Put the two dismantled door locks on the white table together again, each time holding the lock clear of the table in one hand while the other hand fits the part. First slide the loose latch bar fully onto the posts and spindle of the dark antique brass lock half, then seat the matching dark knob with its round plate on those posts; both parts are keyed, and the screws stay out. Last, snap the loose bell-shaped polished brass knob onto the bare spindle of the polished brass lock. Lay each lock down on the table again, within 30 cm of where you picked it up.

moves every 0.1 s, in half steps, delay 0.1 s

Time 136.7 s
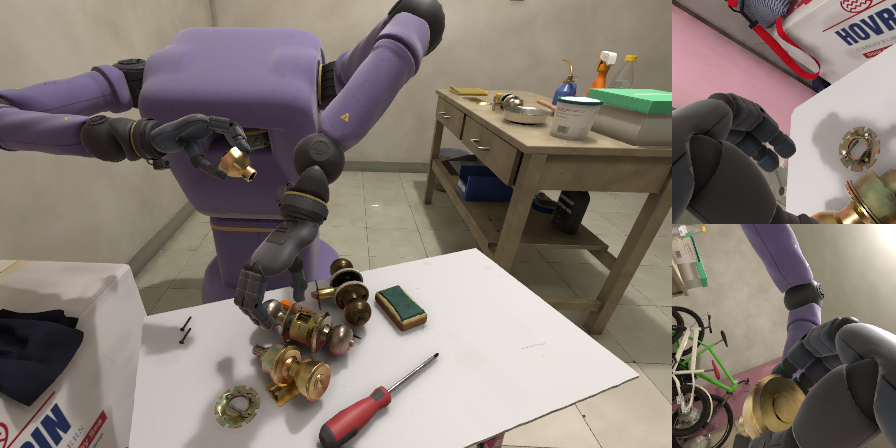C529 R457542380578550464562430536039t516512606i526567607m507567607e338532408 L483582331517597483562503579049t517492605i526428607m507428607e531497403

L504514499e501526490
Le495508495
hold
hold
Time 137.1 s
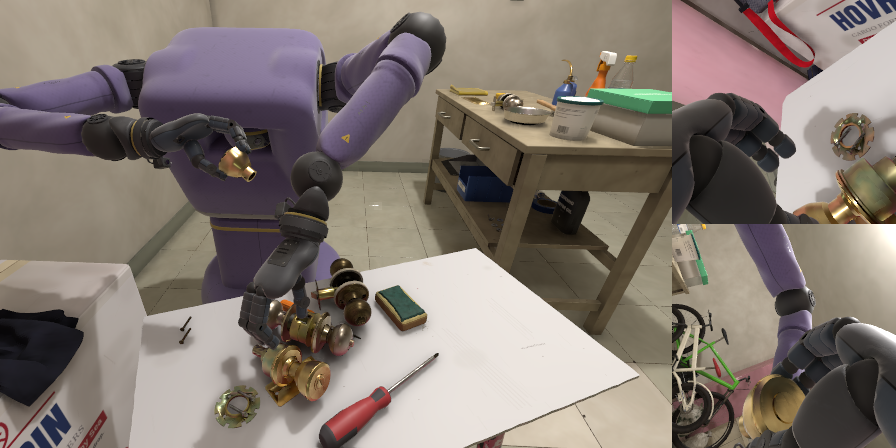C529 R457542381579550464561430536039t516512606i526567607m507567607e338532408 L483584331518597484561502579049t517492605i526428607m507428607e532500403

hold
R500496502
R502496502 L501496504
hold
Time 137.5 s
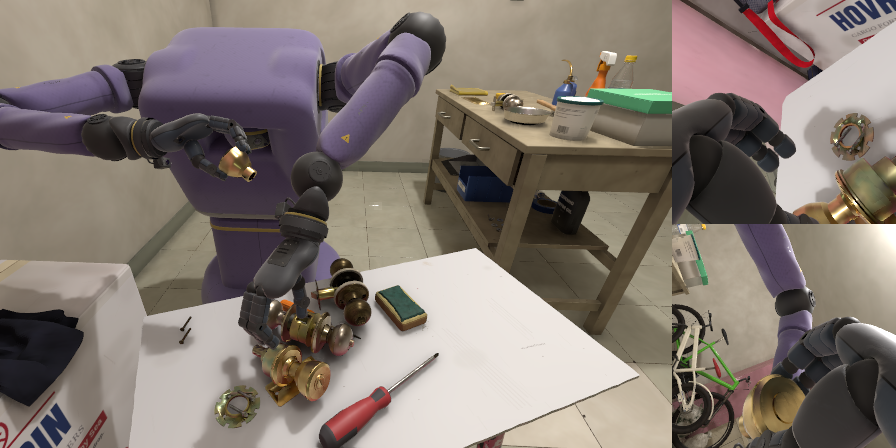C529 R457542380579550464561430536039t516512606i526567607m507567607e338532408 L483584331518597484561502579049t517492605i526428607m507428607e532500403

hold
L504524499e504536489
L509554495e516570486
L515574490e516588486
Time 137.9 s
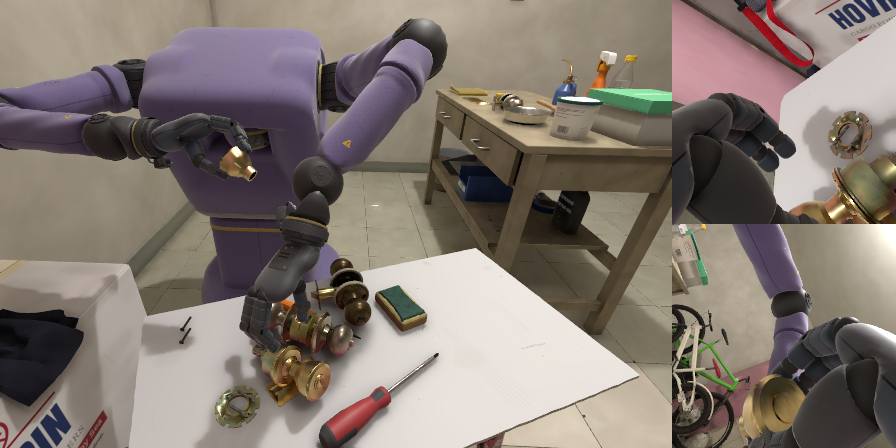C529 R457542380579550464561430536039t516512606i526567607m507567607e339532408 L484590330518597484561502579049t517492605i526428607m507428607e534507401

L515570490e510586488
L513562492e505578491
R500498502 L509548495e501558496
L506526497e495532497
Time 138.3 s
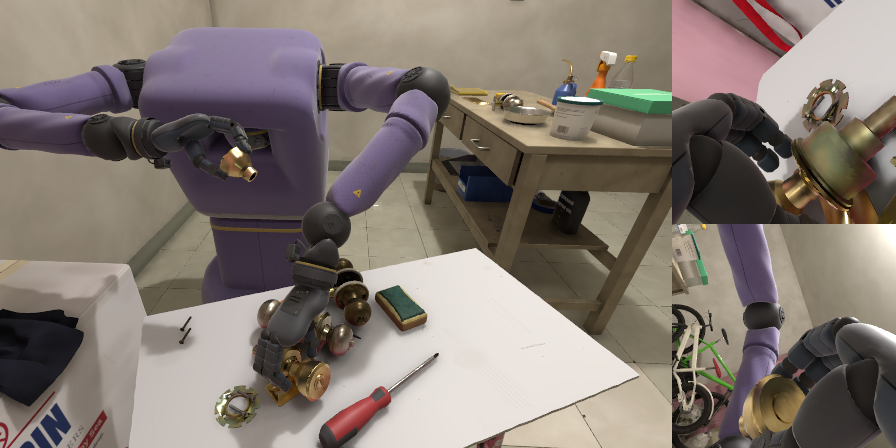C529 R458542380579550464561430536039t516512606i526567607m507567607e339532408 L487604328518597484561502579049t517492605i526428607m507428607e537522400

Le495516497
hold
hold
L497492505500500502500
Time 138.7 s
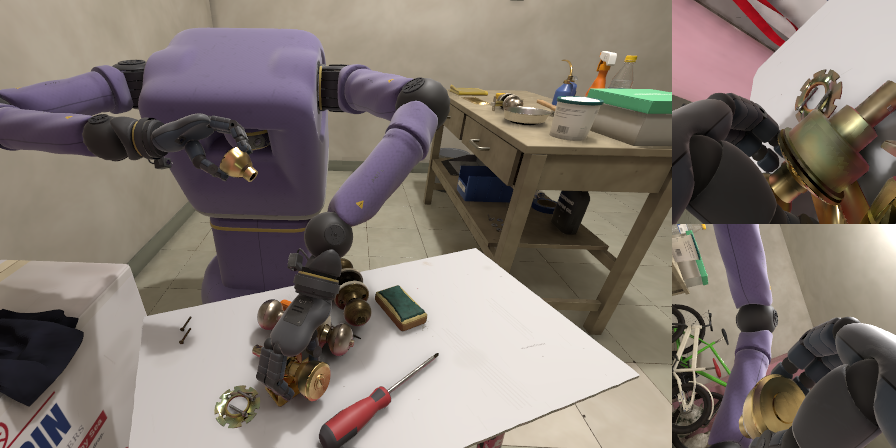C529 R458542380579550464561430536039t516512606i526567607m507567607e339532408 L487605328518597484561502579049t517492605i526428607m507428607e537523400

L495490505
Le498510500
hold
hold
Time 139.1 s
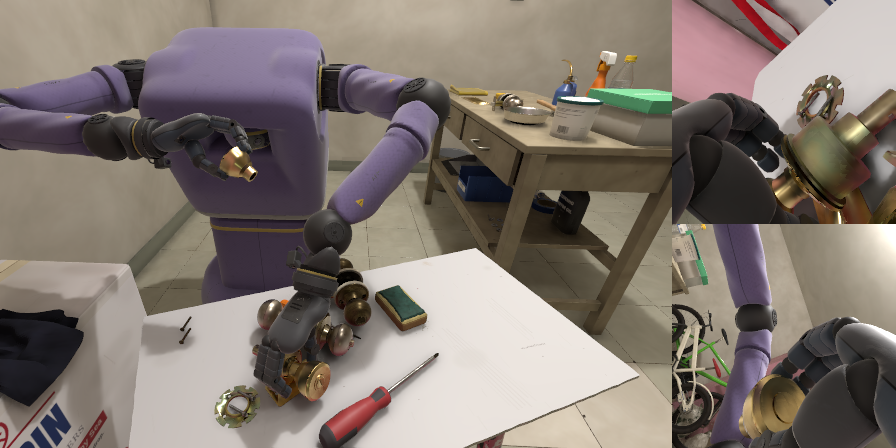C529 R458542380579550464561430536039t516512606i526567607m507567607e339532408 L487605328517597484561502579049t517492605i526428607m507428607e538524401

hold
Lt500492500i500506499m500506499
L499496504t500486500i500512499m500512499
Li500512500m500512500
Lt500489500i500512500m500512500
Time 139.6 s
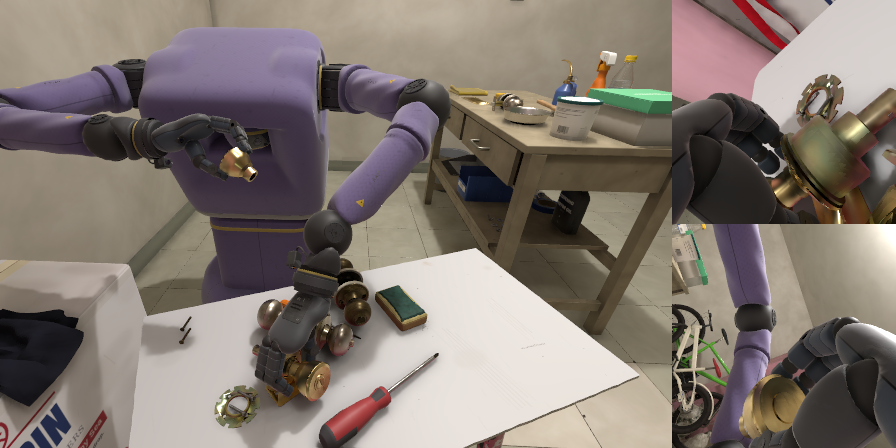C529 R458542380579550464561430536039t516512606i526567607m507567607e339532408 L486605328517597484561502579033t517484605i526435606m507435606e538524401

Lt500491500i500497500m500505500
Lt501495499i500504498m500502499
Lt502478492i500515493m500507497
Lt505464482i500527486m500516494
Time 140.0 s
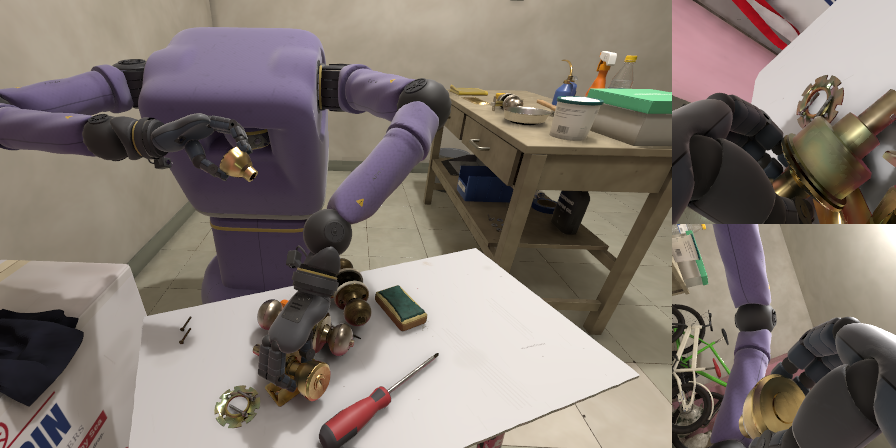C529 R458542380579550464561430536039t516512606i526567607m507567607e339532408 L486604328517597484561502579024t517478606i526439606m507439606e538524401

L498492502t503469486i500524489m500513496
L498468500t502472488i500523490m500513496
Rt505546481 L496440499t499473488
L496420499498498502500t500469485i500525488m500514495
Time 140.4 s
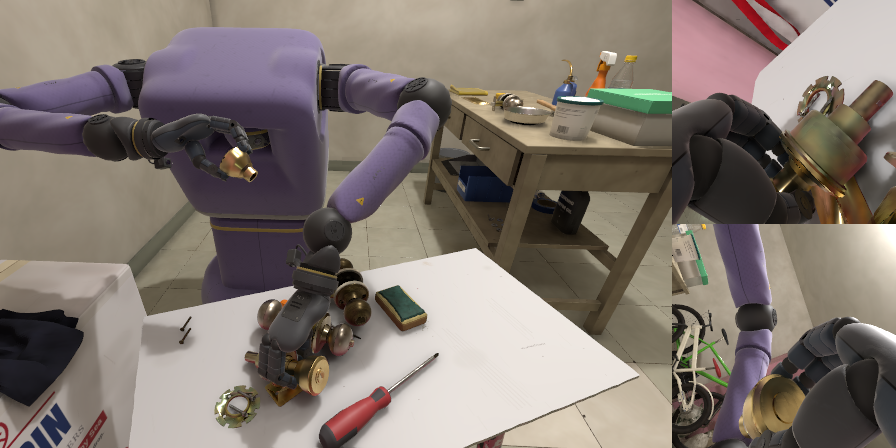C529 R458542380579550464561430536039t516512606i526567607m507567607e339532408 L486599327517597484561502579019t520476605i526442606m507442606e539520401

L497414505499498504500t501464481i500527486m500515494e507456509
L505420521500494516500t502461478i500529484m500517494e529466520
L515430544502492530500e558482538
L523448559504488540500t501461478e574500552
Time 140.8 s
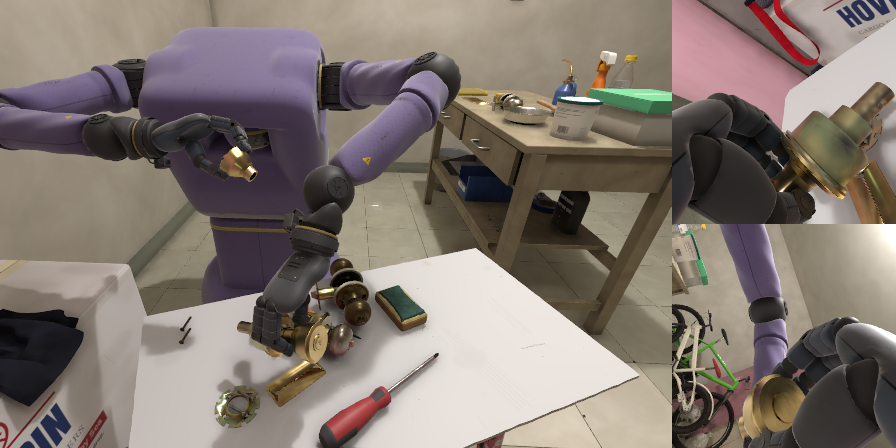C529 R457542380579550464561430536039t516512606i526567607m507567607e339532408 L487584330509598485558507581018t520476605i526442606m507442606e547513407

L524456565504488544500m500517493
L524464569505488546500
L524464569505486546500
L526466569505486546500
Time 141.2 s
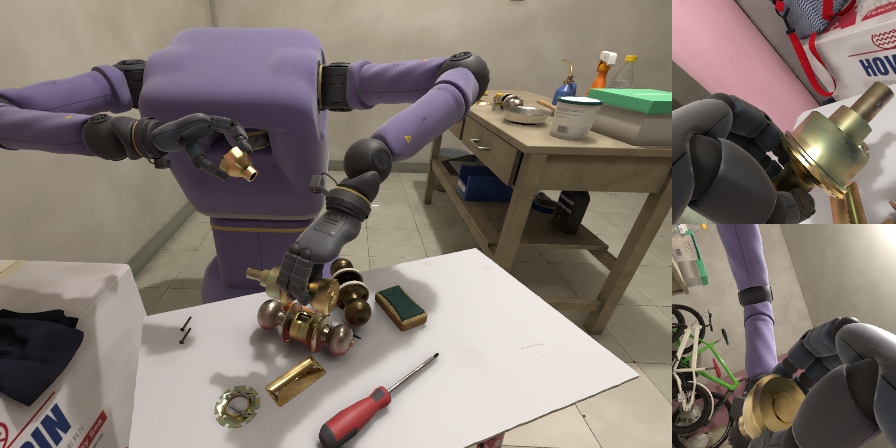C529 R458542380579550464561430536039t516512606i526567607m507567607e339532408 L491576344478597487545522587018t520476605i526442606m507442606e564517423

L525466571505486546500
L516466570504488544500
L506464566504490540500
L487464552502492526500t500461478
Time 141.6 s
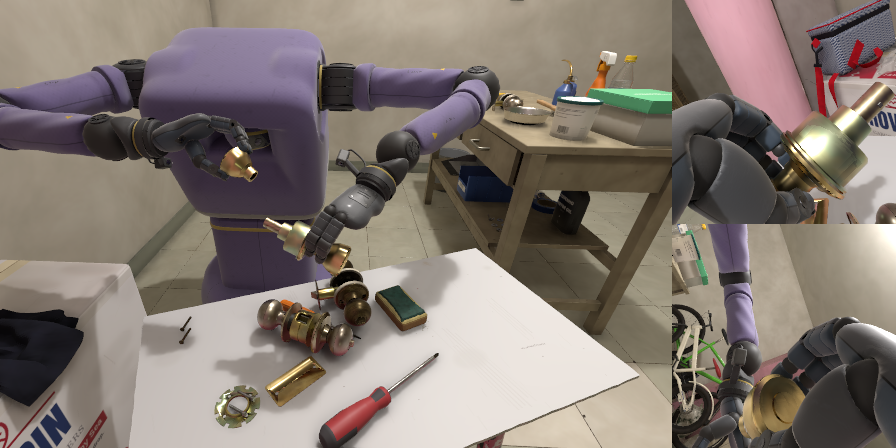C529 R458542380579550464561430536039t516512606i526567607m507567607e339532408 L495568359449585486527531591018t520476605i526442606m507442606e575524441

L473468536500496512500
L476480518
L491490505500500502500
hold
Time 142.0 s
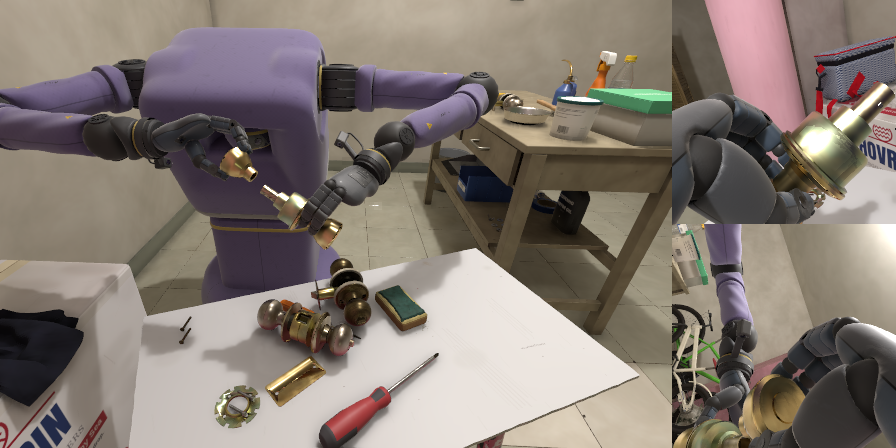C529 R458542380579550464561430536039t516512606i526567607m507567607e339532408 L491563365442580484521533592018t519476605i526442606m507442606e576525443

hold
hold
L498496502
L496496503t499461478
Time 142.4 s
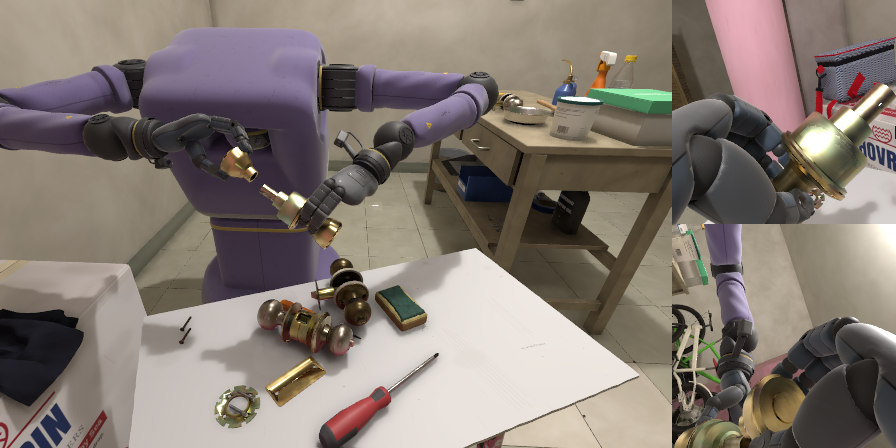C529 R458542380579550464561430536039t516512606i526567607m507567607e339532408 L491563365442580484521533592018t519476605i526442606m507442606e576525443

hold
hold
L498496502
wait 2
R501498492502494498500
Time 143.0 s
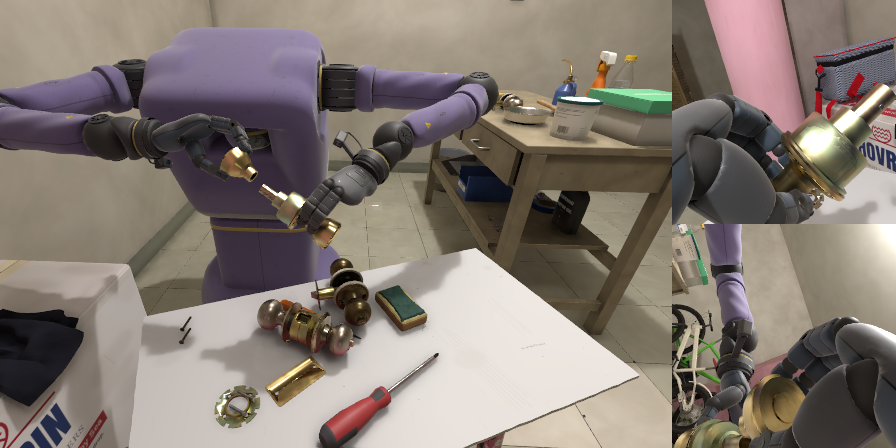C529 R458542380579550464561430536039t516512606i526567607m507567607e339532408 L491563365442580484521533592018t518476605i526442606m507442606e576525443

R501498482506490497500
R501498478506488497500
R501498478506490497500 L498496502
R507504481506492497500
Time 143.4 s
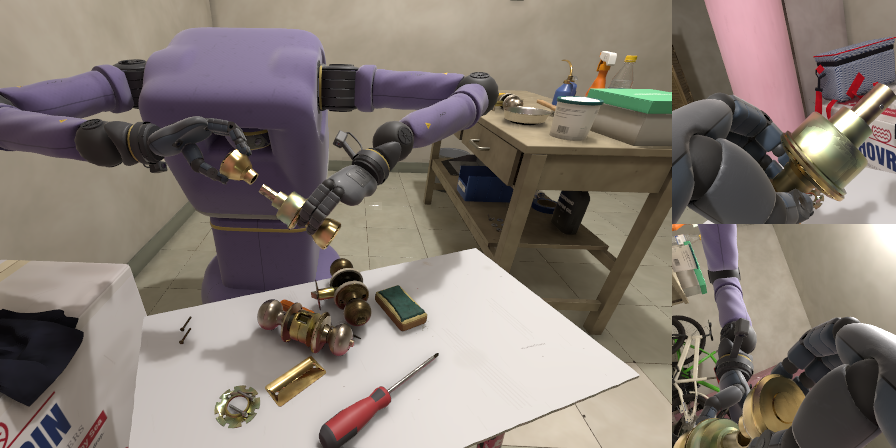C529 R458542376582550471557428538039t516512606i526567607m507567607e342531406 L491563365442580484521533592018t518476605i526442606m507442606e576525443

R514506486504494497500
R511504492
R504500499500498500500
Lt498462478
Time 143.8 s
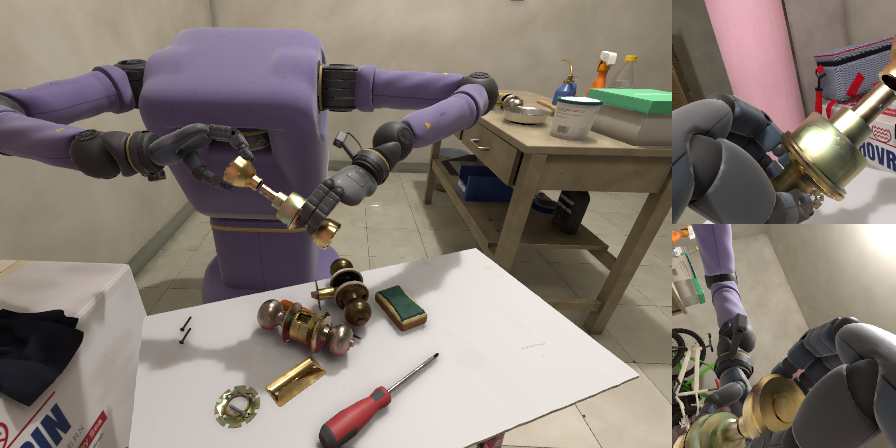C529 R461544373583549475555426538039t516512606i526567607m507567607e345532405 L491564365442580484521533592018t518476605i526442606m507442606e576525443

hold
hold
hold
R496496501
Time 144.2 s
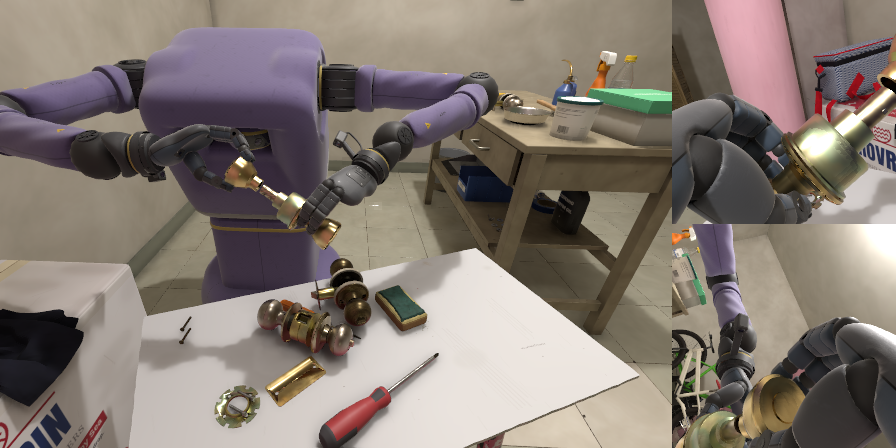C529 R461544373583550476555426538039t516512606i526567607m507567607e345532404 L491563365442580484521533592018t517476605i526442606m507442606e576525443

hold
hold
R498496502
hold
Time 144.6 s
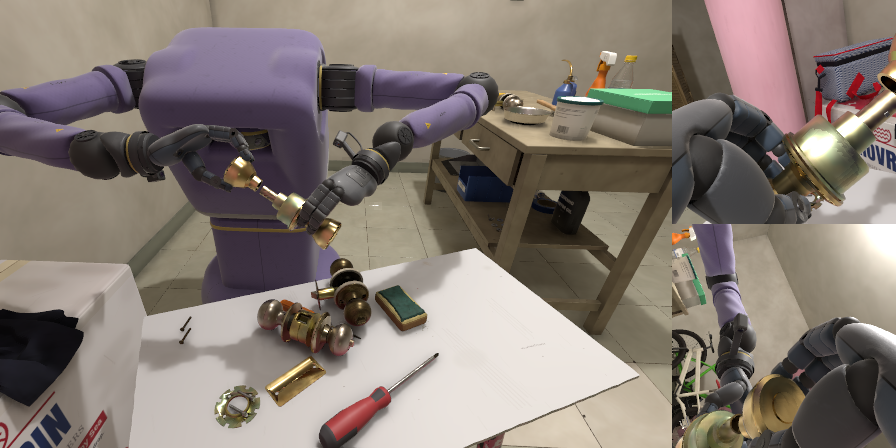C529 R460544373583550476555426538039t516512606i526567607m507567607e345532405 L491563365442580484521533592019t516476605i526442606m507442606e576525443

hold
hold
R497508510495506495500
R499516518492508489500
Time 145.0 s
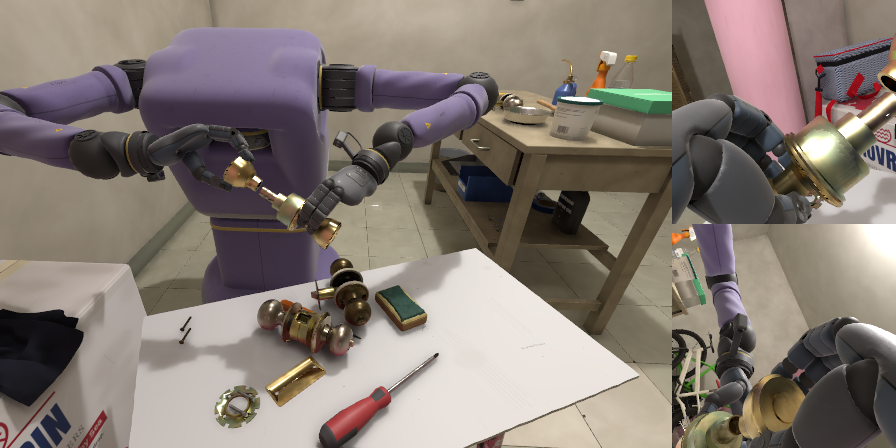C529 R460543373583549475555426539039t516512606i526567607m507567607e345534405 L491563365442580484521533592019t516476605i526442606m507442606e576525443

R498512514495506493500
hold
R499496504
hold
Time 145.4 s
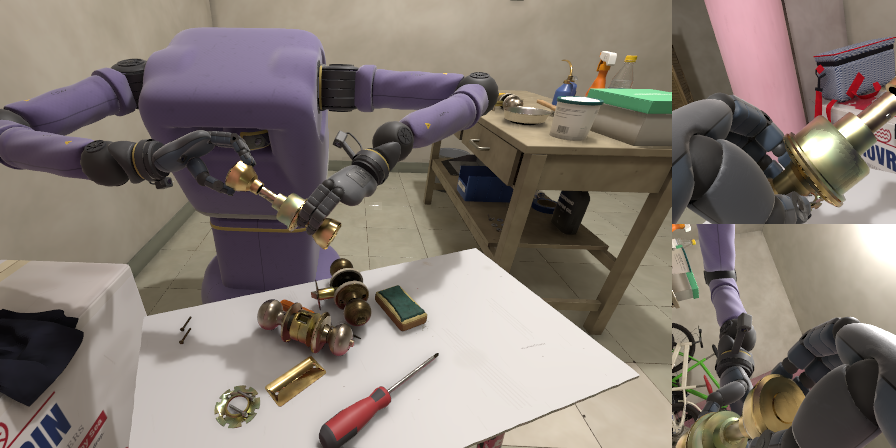C529 R460546375584545470553425539039t516512606i526567607m507567607e343539406 L491563365442580484521533592019t516476605i526442606m507442606e576525443

R498498502500498498500
R495502497501492490500
R493506493502484484500
R494508489503480481500e527526494
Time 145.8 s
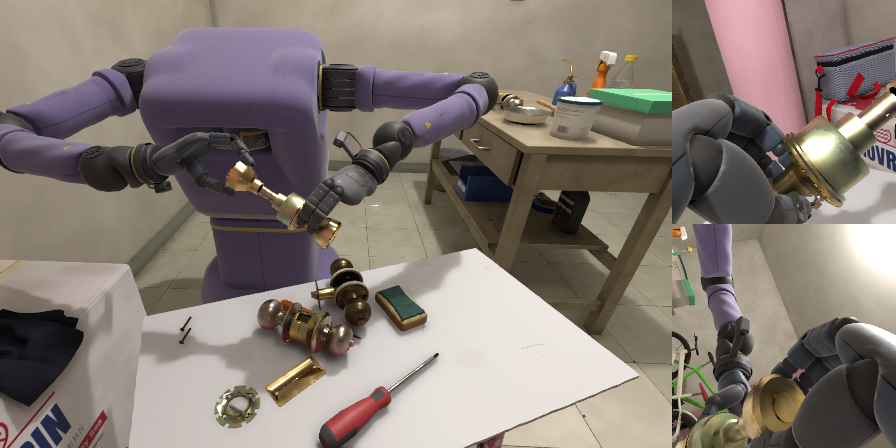C529 R460547374589539476546421541039t516512606i526567607m507567607e345543407 L491563365442580484521533592019t516476605i526442606m507442606e576525443

R496508488503480481500e531522493
R501504494502488488500
R504500501
R505494505
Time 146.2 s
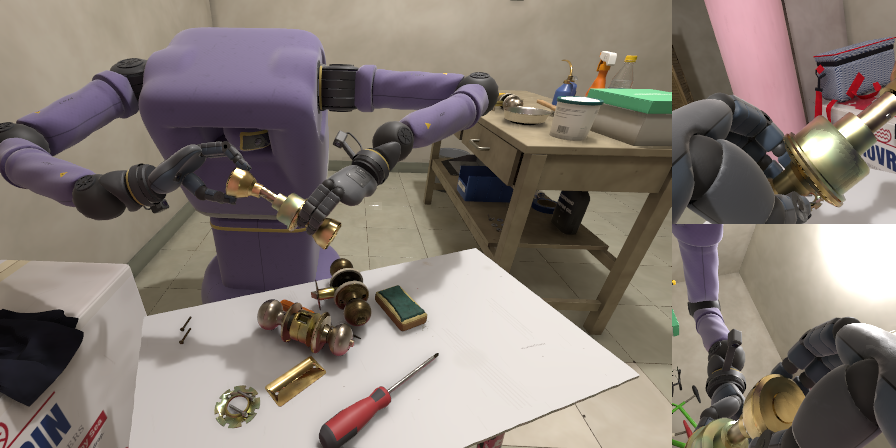C529 R460548373594531485535417544039t516512606i526567607m507567607e349546406 L491563365442580484521533592019t516476605i526442606m507442606e576525443

R503494506
R503492508
R505492507500502502500
R505492507499506506500
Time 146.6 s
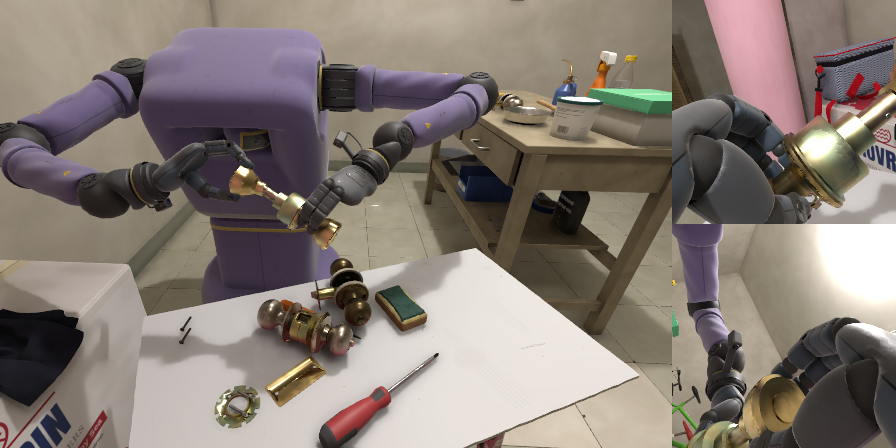C529 R461548374593532485536417543039t516512606i526567607m507567607e349545405 L491563365442580484521533592019t516476605i526442606m507442606e576525443

R503494508497512510500
R503494508496514513500
R505494505496514513500
R505496503498512512500
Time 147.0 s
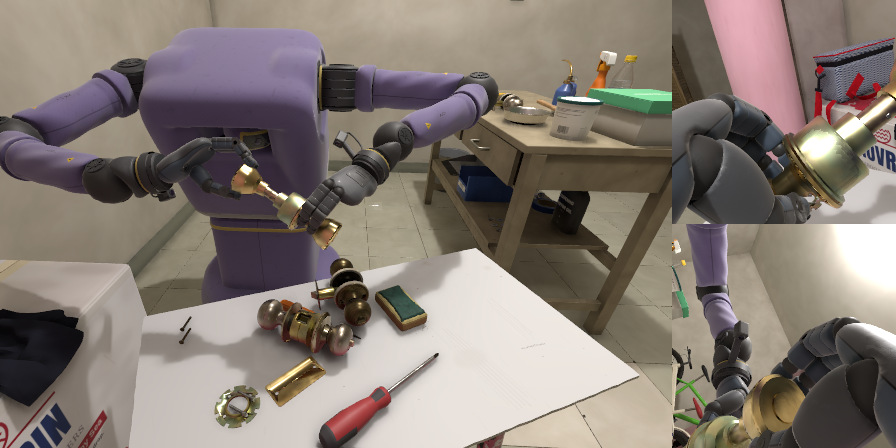C529 R462547375588540475547422541039t516512606i526567607m507567607e347542406 L491563365442580484521533592019t516476605i526442606m507442606e576525443

R502498502497510510500
R500498502
R498498502500502500500
Lt502461479
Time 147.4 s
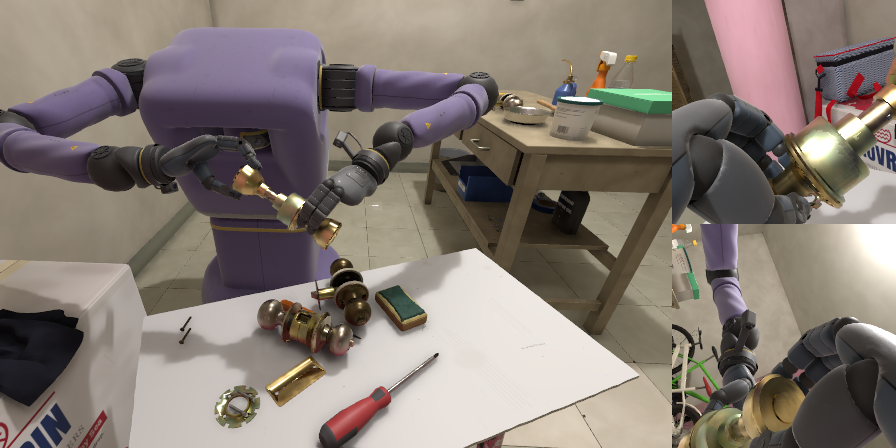C529 R463548374585544471553425539039t516512606i526567607m507567607e346540405 L491564365442580484521533592019t516476605i526442606m507442606e576525443

hold
R500496502
R506500501
R510504499
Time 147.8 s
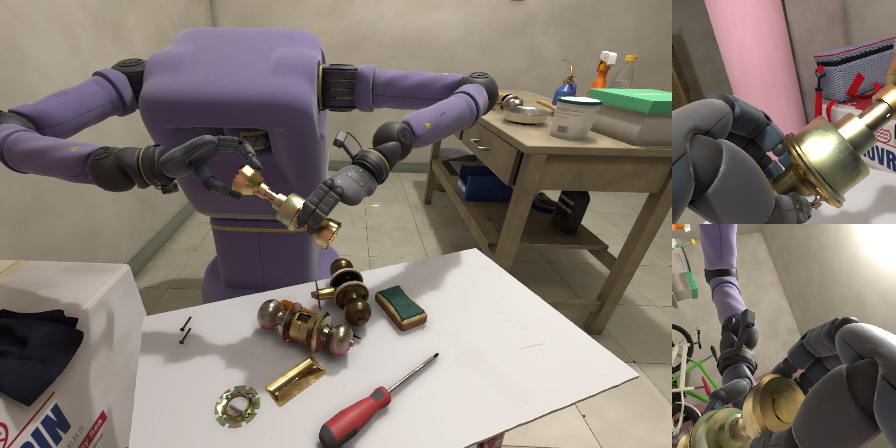C529 R464548374585544471552424539039t516512606i526567607m507567607e347541405 L491563365442580484521533592019t516476605i526442606m507442606e576525443

R512504496
R512504496
R514504498t506546480
R516506498
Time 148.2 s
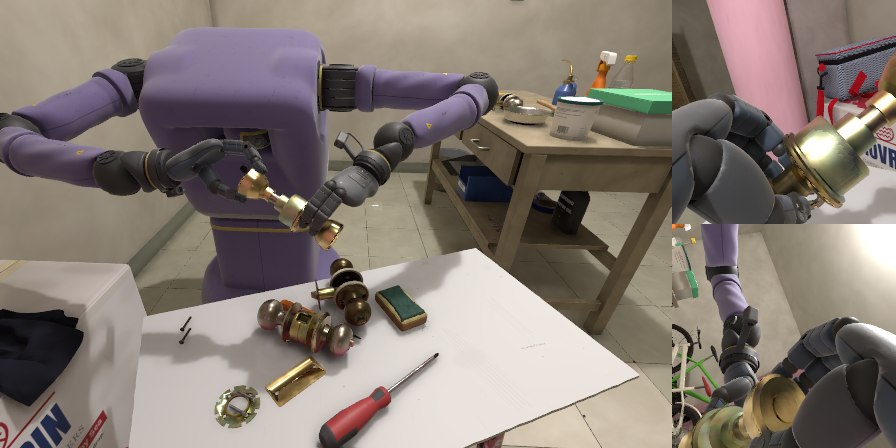C529 R466549373585544471552424539039t516512606i526567607m507567607e349542405 L492564364442580484520533592019t516476605i526442606m507442606e576525443

R518508495
R520510495
Lt507460478
R512508498
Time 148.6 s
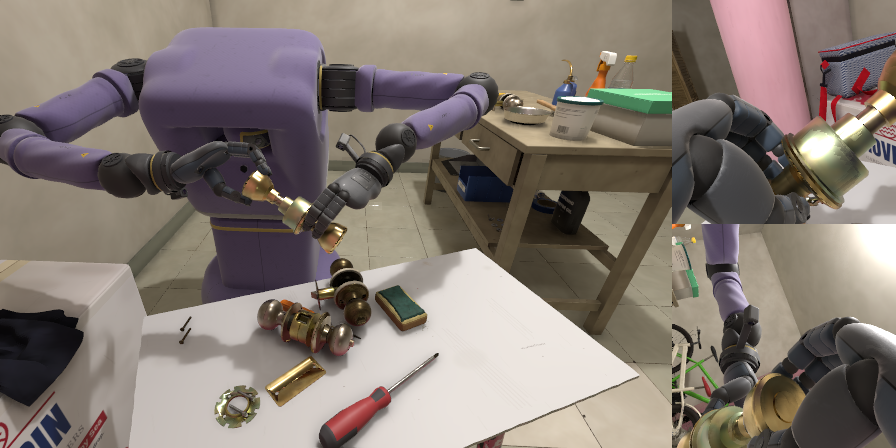C529 R467549373585543471552424539039t517512606i526567606m507567606e351542404 L493565364443581484519532593019t515476605i526442606m507442606e576525443

hold
hold
R500502502
R491496505
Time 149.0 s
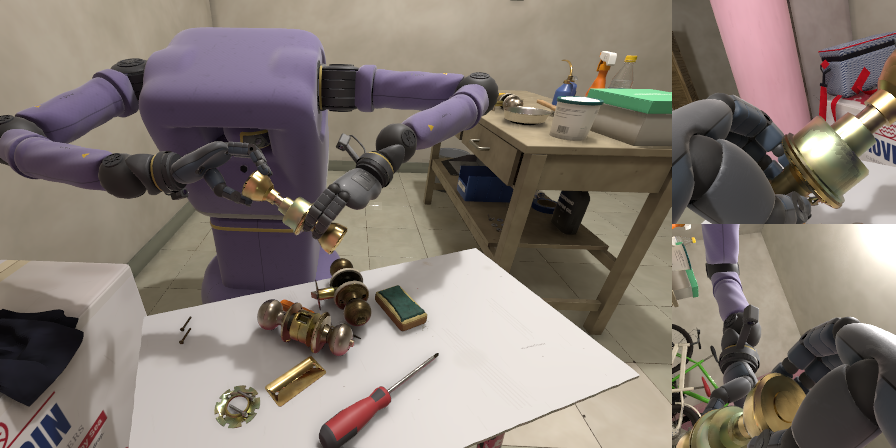C529 R466549373585543471552424539039t517512606i526566606m507566606e350542404 L492565364443580484520533592019t517476605i526442606m507442606e576525443

R485492506
R485492508
R489494508
R495494505
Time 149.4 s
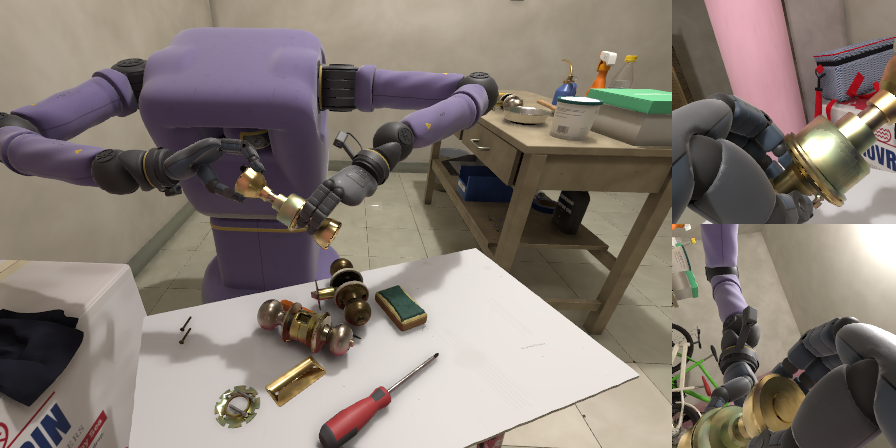C529 R464548374585544470552424539039t517512606i526566606m507566606e347541405 L491564365442580484521533592019t518477605i526443606m507443606e576525443

hold
hold
R493492505
R485490508
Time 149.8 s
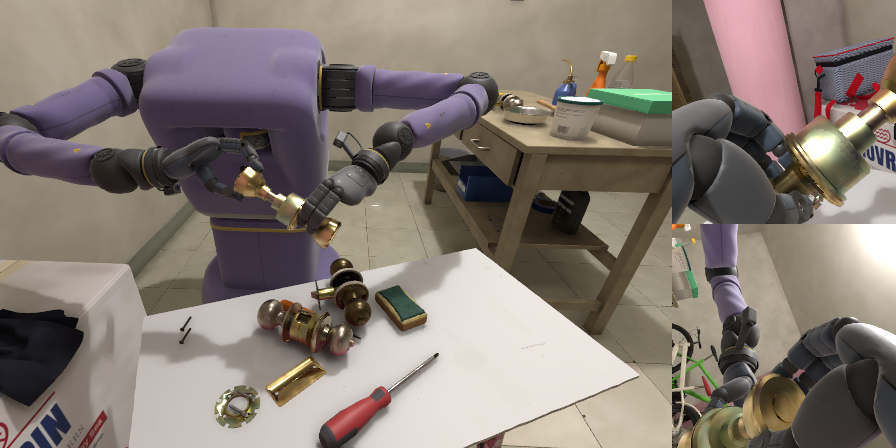C529 R463548374585544470552424539039t517512606i526566606m507566606e347541405 L491563365442580484521534592019t518477605i526443606m507443606e576525443

R481488509
R483488509
hold
hold
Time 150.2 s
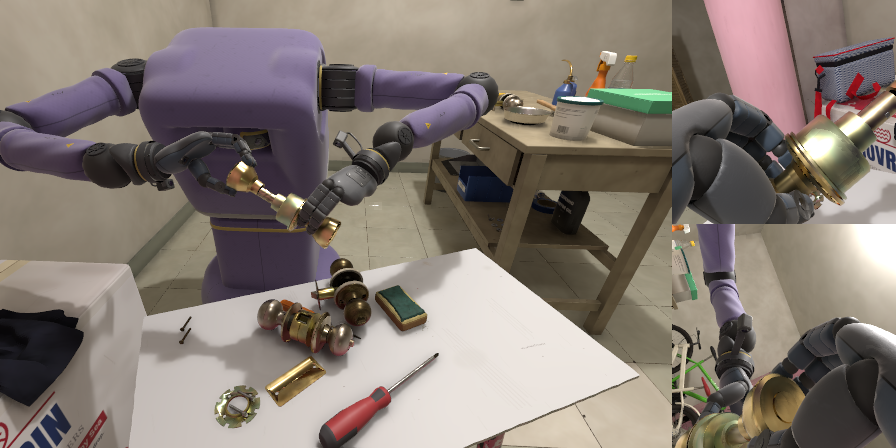C529 R460546375585544471552424539039t517512606i526566606m507567606e344540406 L491563365442580484521533592018t519477605i526443606m507443606e576525443

R498496502
L498496502t503460478
R498498500500498498500
R492502489503488490500
R489506479507476481500
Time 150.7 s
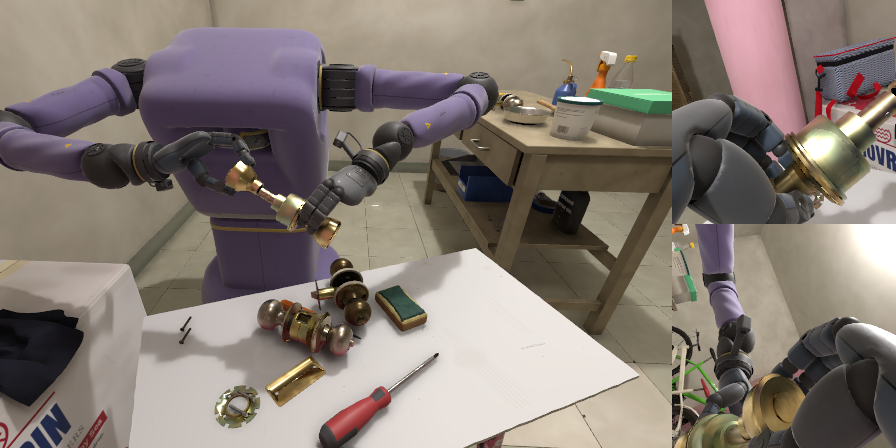C529 R460546374587541474548422541039t517512606i526566606m507567606e345541406 L491563365442580484521533592018t518477605i526443606m507443606e576525443

R489510481507474477500
R496508486505480479500
R501504494503488490500
R504500501
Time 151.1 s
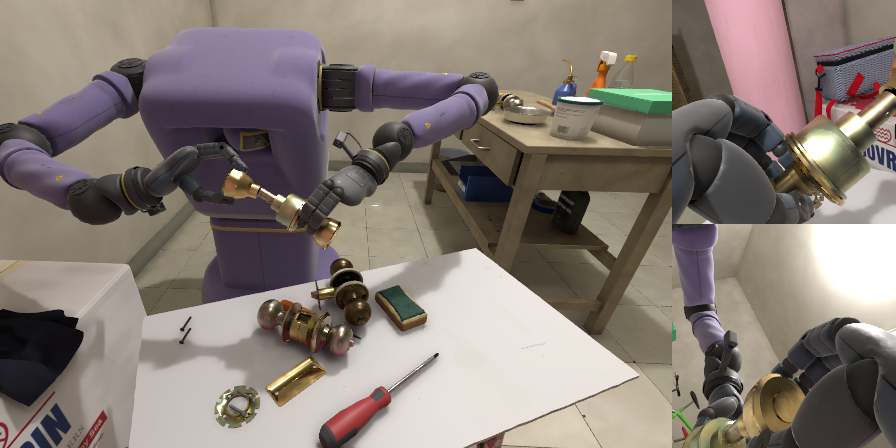C529 R459549371595530490531415543039t517512606i526566606m507567606e351546405 L491564364442580484521533592018t518477605i526443606m507443606e576525443

R505494505
R505494507
R503492508
R503492508500502500500 Lt502460478m500516494
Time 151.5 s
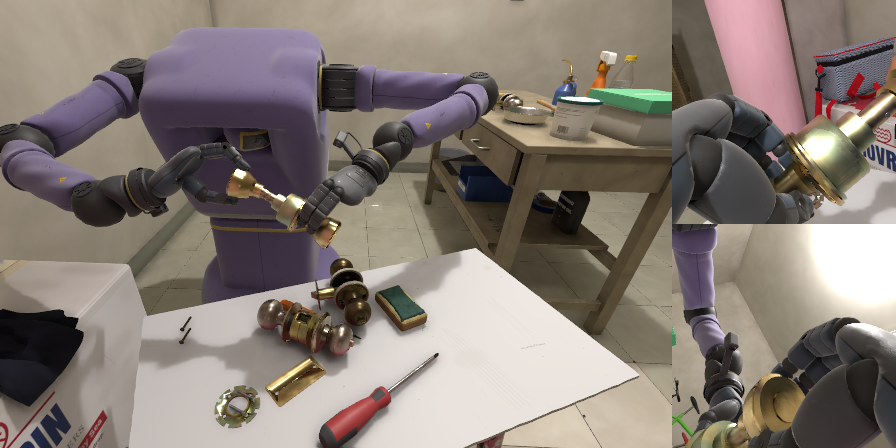C529 R461548372595530490531416543039t517512606i526566606m507566606e352546405 L491563365442580484521533592018t518477605i526443606m507443606e576525443

R503492508499508504500
R503494508496512511500
R503494508496514515500
R505496505496514513500
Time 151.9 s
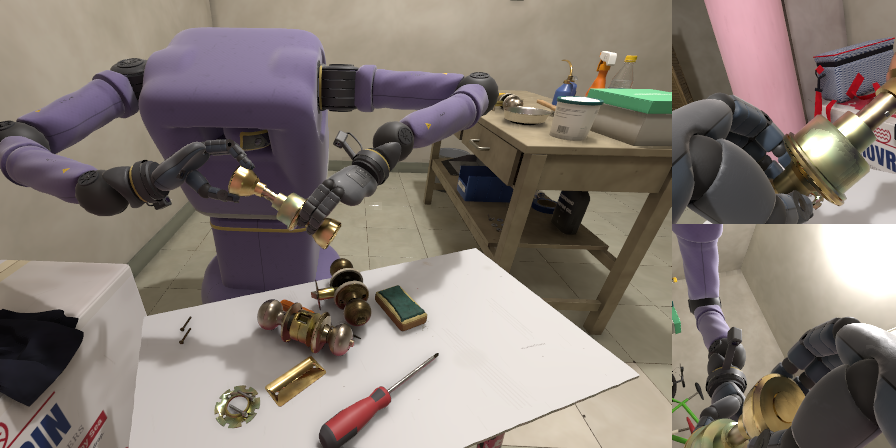C529 R462548373591537481542419542039t517512606i526566606m507566606e349544405 L491563365442580484521533592018t518477605i526443606m507443606e576525443

R503496504496512511500
R502496502497510508500
hold
R498498502500502502500
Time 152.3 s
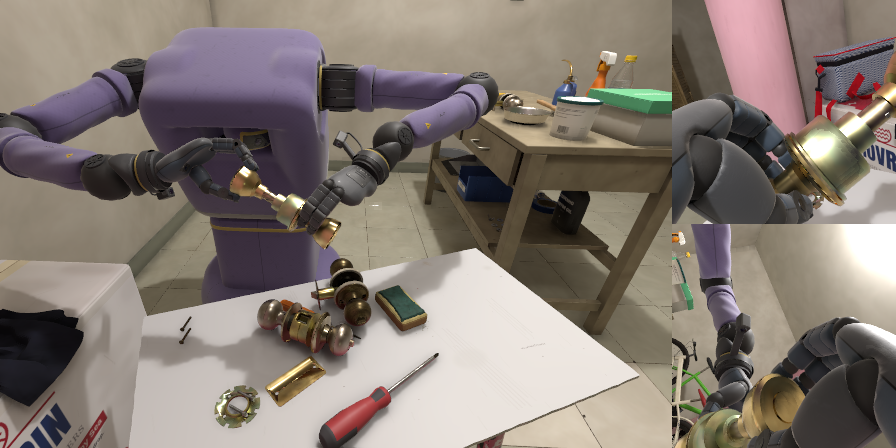C529 R462548373587541475548422540039t517512606i526566606m507567606e347541405 L491564364442580484521533592018t518477605i526443606m507443606e576525443

hold
hold
R506500499
R512502498
